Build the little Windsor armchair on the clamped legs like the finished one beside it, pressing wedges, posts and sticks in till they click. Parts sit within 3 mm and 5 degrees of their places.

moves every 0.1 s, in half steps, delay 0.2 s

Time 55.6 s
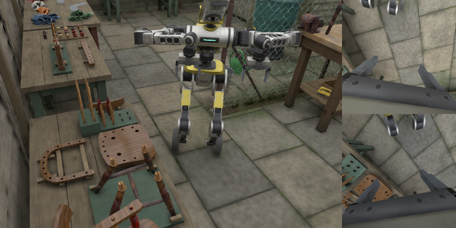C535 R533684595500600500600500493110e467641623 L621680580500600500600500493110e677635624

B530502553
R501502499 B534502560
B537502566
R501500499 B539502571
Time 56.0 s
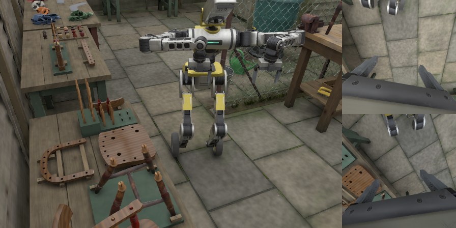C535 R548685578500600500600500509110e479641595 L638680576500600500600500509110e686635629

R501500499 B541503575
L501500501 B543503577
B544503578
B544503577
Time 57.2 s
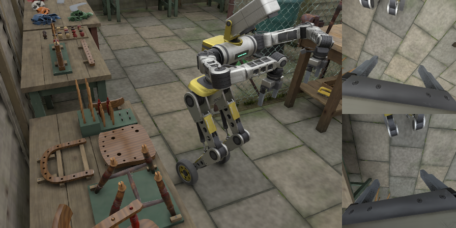C535 R631685539500600500575500566110e565641512 L704680591500600500575500566110e711635662

L499500499 B509500517
B504500506
L499498499 B502500497
R499500499 B503500489
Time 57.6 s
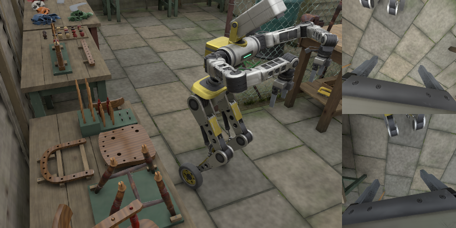C535 R639685538500600500571500570110e575641507 L709680594500600500571500570110e712635665

B505500482
B508500475
L499500499 B510500468
R499500499 B512499461
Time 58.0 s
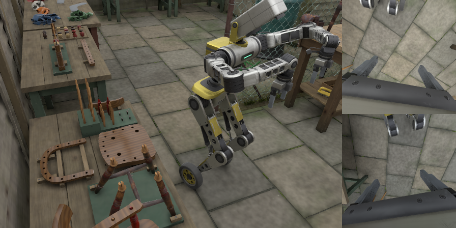C535 R636685534500600500575500566110e570641507 L709680586500600500575500567110e715635657

B514499454
B516499448
B518499443
B519499438
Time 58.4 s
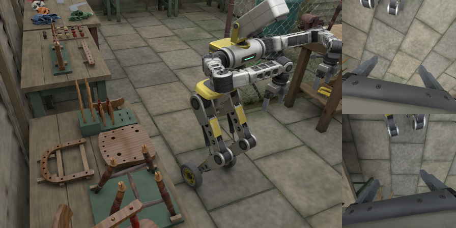C535 R626685524500600500583500555110e557641506 L706680566500600500583500556110e722635635

L500500497 B520499433
B521499429
B522499426
B524498423
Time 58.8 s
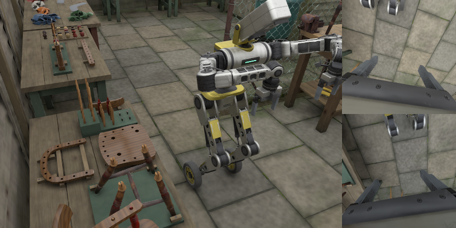C535 R610685513500600500593500537110e539641509 L697680537500600500593500537110e727635601

B524498420
B525498419
R499500501 L499500501 B525498418
B525498418
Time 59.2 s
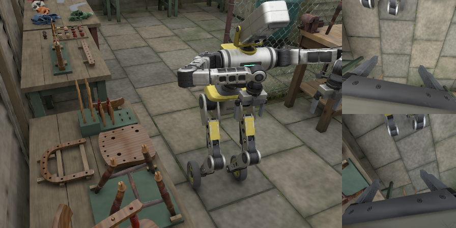C535 R588685503500600500599500514110e518641517 L678680505500600500599500514110e723635561

B524498419
B524498420
B524498421
B523499424
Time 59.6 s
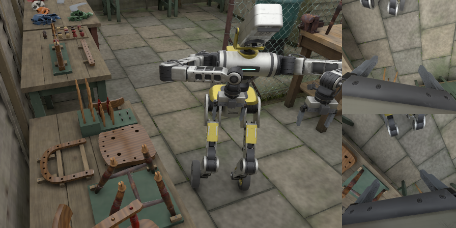C535 R564685500500600500599500488110e499641530 L651680479500600500599500489110e709635521

B522499427
B521499431
B520498435
B518499440
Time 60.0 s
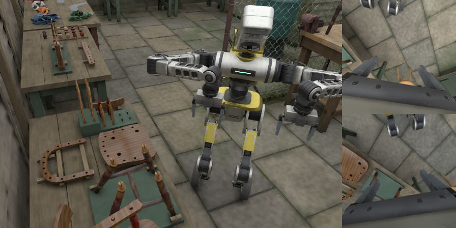C535 R542685501500600500594500466110e486641546 L622680462500600500594500466110e688635490

B516499446
B515499452
R501500499 B513499457
B511500464
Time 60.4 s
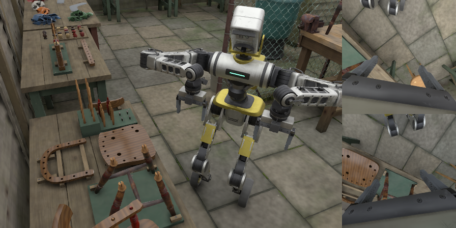C535 R526685506500600500587500451110e478641560 L598680453500600500587500451110e668635470

L503500500 B509500471
L503500500 B506500478
B504500485
L501500501 B502500493
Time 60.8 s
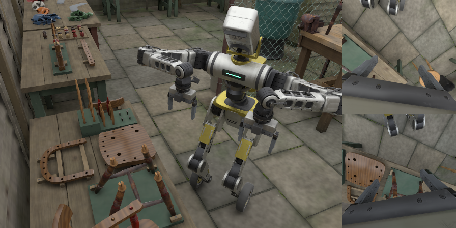C535 R517685510500600500582500443110e476641567 L585680450500600500582500443110e655635460

R501500499 L503500500
hold
hold
hold
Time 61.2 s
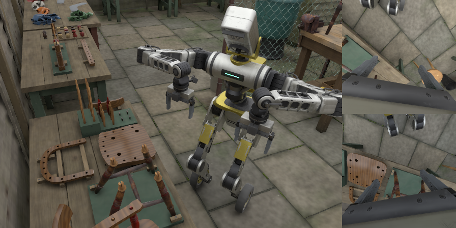C535 R517685510500600500581500442110e475641568 L583680450500600500581500442110e654635459

R507508501497508492495 L507496504496506507500
R517518505495520482484 L517492508495512514500
R526532508495530473500 L524486512492518520500
R531544508494536466489 L526484514489522526500
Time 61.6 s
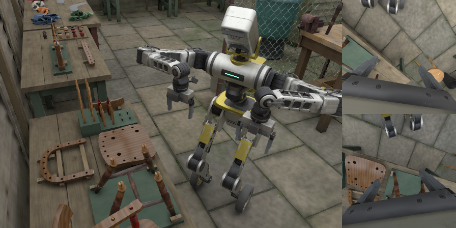C535 R518687511507600498577493436094e474643570 L585679451495600498579503438110e659636461

R533550507492540462500 L530482515488522527500
R535554504492542462489 L531482516489522526500
R537556502494542463500 L529482517489522526500
R534556502495542462489 L529482517491522527500
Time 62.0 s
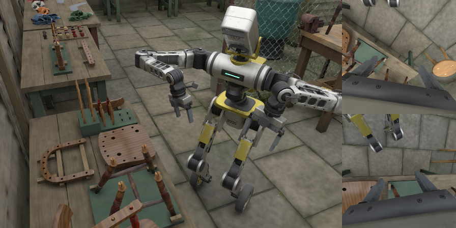C535 R526697512531594486549472418072e471653580 L592675454474596492565512425110e675642467

R531554500494542460500 L530482518491524527500
R530552498494542463489 L530482518488524527500
R527548498494540463500e501532551 L529480517488522527500
R523544497492540462489 L530480518489522526500
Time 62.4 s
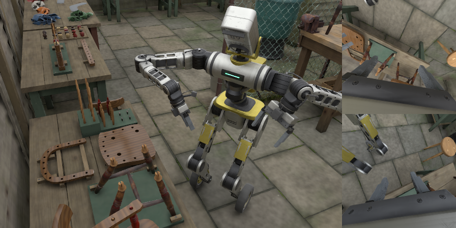C535 R533710511549581469511459410050e470664591 L598671458453588491548517414110e689650478

R515540496492542462500 L530480518489522526500
R511536497494542463500 L530480518491524527500
R506532497494542463500 L531480519491524527500
R501528499492542462500 L531480519489522526500e522544555
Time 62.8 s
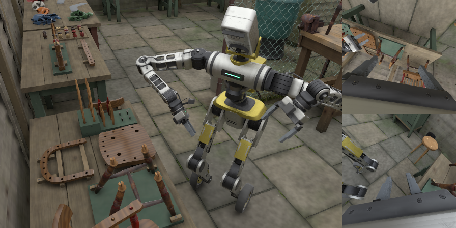C535 R537719511557563448470457415039e472670602 L605667462435575495528518406110e699658492

R494526503492540462500 L531480519488522527500
R486524506492540462500 L531478519488524527500
R480524509492540462500 L533478521489524526500
R478522514492540459500e518522539 L533480521489522526500
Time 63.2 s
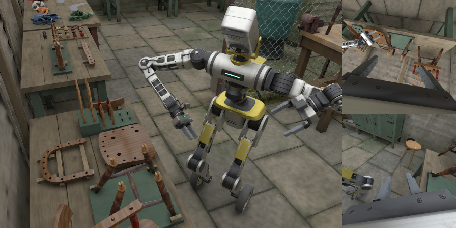C535 R536725511553543427434466433039e475676611 L612662466420560502508514401110e703668504

R473522519492540459500e515516528 L533480521489522526500
R469522523489538459500e510510521 L531478519489522526500
R464520529489536459500 L527482515490518521500
R464520535489534456500 L521488512493514516500
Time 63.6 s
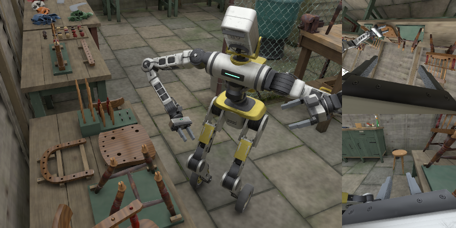C535 R530730516538523410410487458039e478679618 L620657470411543512489505401110e704675511

R462520539488534455500 L513492510496510510500
R460520542488532455500 L509494506499506507500
R457520545488530455500 L504498504499504504500
R457522547487530454500 L501500501
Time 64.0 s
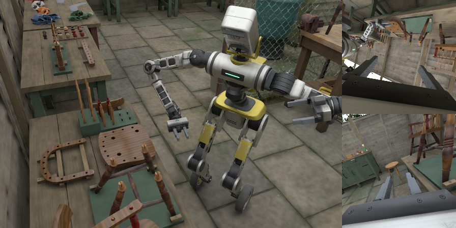C535 R522734524519505402403517482039e481682621 L623655472408535518481500402110e703678513

R457524550487530454500
R456524552487530454500
R454526550485530452500
R453528552484530454500
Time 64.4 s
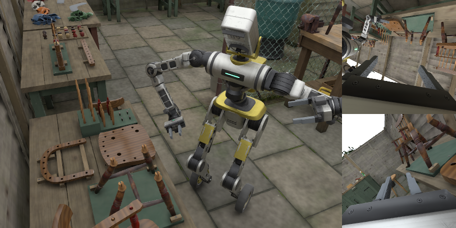C535 R512740536495491400413549500039e484688623 L623655473408534519480500402110e703678513

R451530553485530455500
R450532555485530455500
R451536556485530455500
R453538557485530455500e518526501
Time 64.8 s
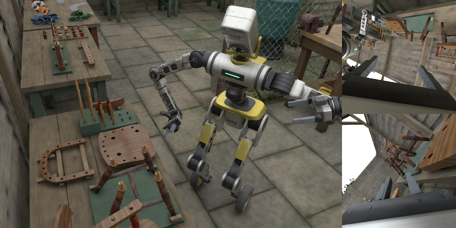C535 R502747548469485406437577509039e489694624 L623655473408534519480500402110e703678513

R453538557485532455500
R453538557484532456500
R454538559484532456500
R458538557485528458500
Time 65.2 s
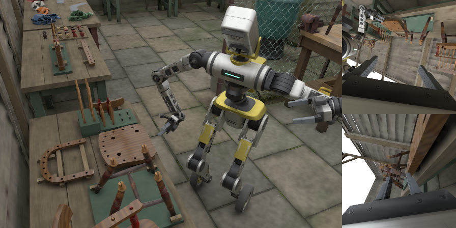C535 R492755561443489418468594509039e493698625 L623655473408534519480500402110e703679513

R467530546488522466500
R475522534491518475500
R482514521494512483500
R490510513496506490500
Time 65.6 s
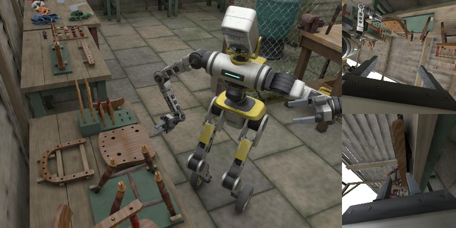C535 R484762572428498431495600502039e495699627 L623655473408534519480500402110e703679513

R494504506497504494500
R499502501
hold
hold
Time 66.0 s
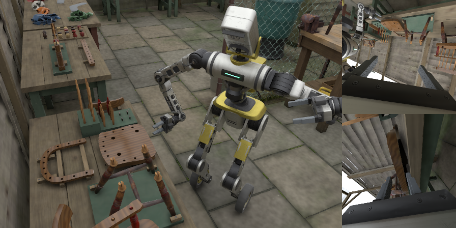C535 R483763574426500433500600500039e495699628 L623655473408534519480500402110e703679513

R500500500
hold
R497500497
R486500486
R474498475501500499500
R468500469
R470500471
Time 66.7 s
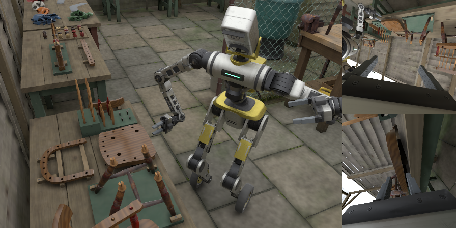C535 R481763572426500433500600500039e494699627 L623655473408534519480500402110e703679513

R470500474
R471500475
R474500475
R476500476e490498485
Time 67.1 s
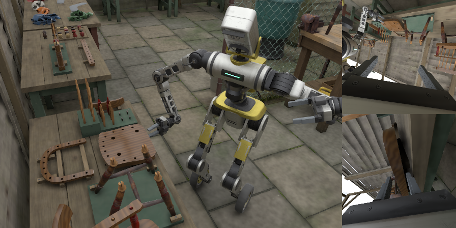C535 R474763566426501433500600500039e492698625 L623655473408534519480500402110e703679513

R476500476
R474500475
R476500476
R477500478
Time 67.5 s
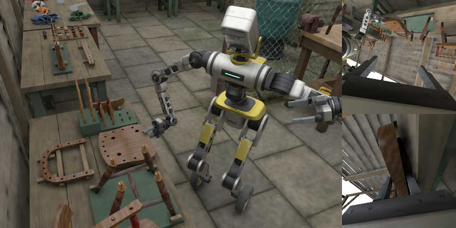C535 R468763560426500433500600500039e491698622 L623655473408534519480500402110e703679513

R481500482
R487500487
R493500493
R497500497
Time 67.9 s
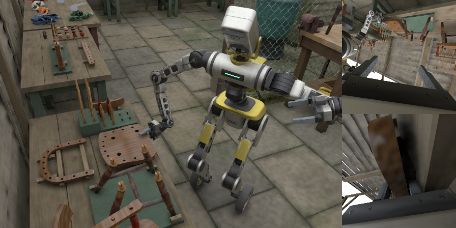C535 R463763556426501433500600500039e490698621 L623655473408534519480500402110e703679513

R499500499
R499500499500500500461
hold
hold
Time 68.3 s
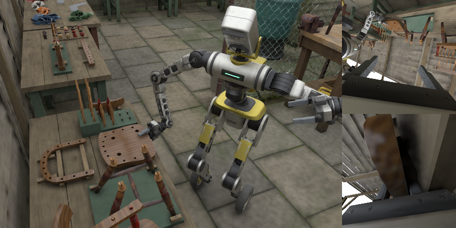C535 R463763556426501433501600501039e490698621 L623655473408534519480500402110e703679513

hold
hold
hold
R497470500499500501500
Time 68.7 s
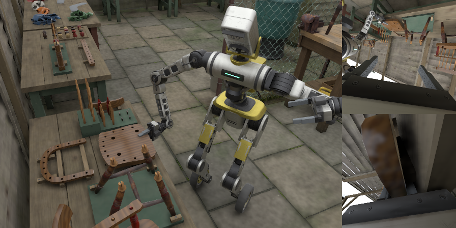C535 R463763556426500433500600500028e490698620 L623655473408534519480500402110e703679513

R496438499497500503500
R487402496494500509500
R479372490
R474362486 L503500500
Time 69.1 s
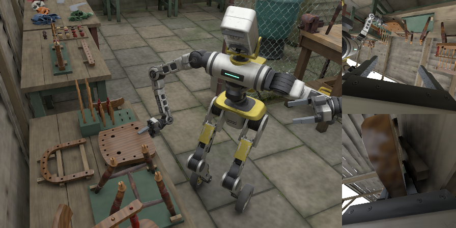C535 R462753556426505433503600503028e486689625 L623655473408534519480500402110e703679513

R472362486
R472362486
R473360485
R477362475
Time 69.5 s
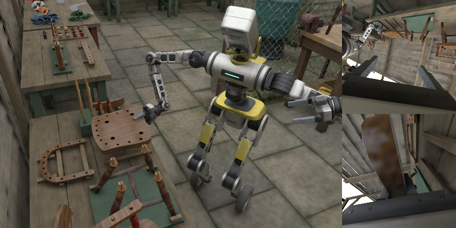C535 R456725553425504433503600503028e482667633 L623655472408534519480500402110e703679513

R484368459
R498386434
R514406411490498507500
R529436392490498504500
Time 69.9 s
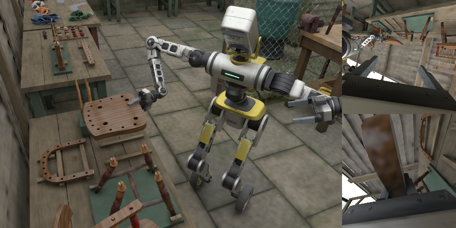C535 R452699544425504434503600503028e483653636 L623655472408534519480500402110e703678513

R539460379492498506500e471608424
R546480375492498506500e473618396
R550486373490496504500e485610383
R552492375492496503500e499596371
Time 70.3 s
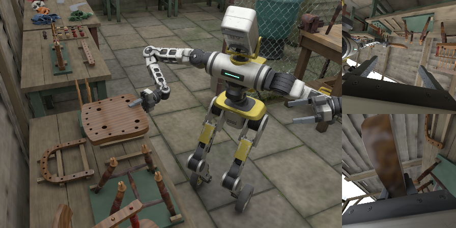C535 R459692519425506435505600504028e477672622 L623655472408535519480500402110e703679513

R552492375493498504500e511580368
R552494375493498504500e522566365
R552492375e532550369
R553490379492498503500e541536378
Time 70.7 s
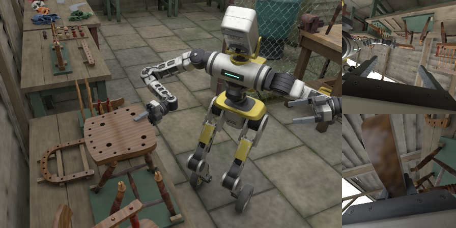C535 R469693492425510435508600505028e478689593 L623655472408535519480500402110e703679513

R551492387e544524389
R541502412492498506500e540516419
R530510437e532514447
R518512467492498506500
